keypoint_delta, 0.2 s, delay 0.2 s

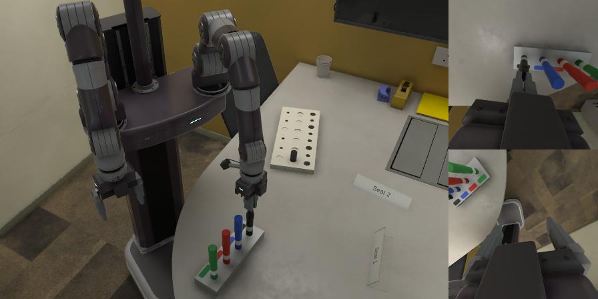R -283 866 776, 0 100 0, -84 0 -54, 94. L 66 1017 911, 0 100 0, -66 0 -76, 8. Base. Camera 1184, -1 65 76, 100 1 0

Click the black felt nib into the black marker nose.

R500500500499500501499500501 L499510500506501506496501494 B500500500
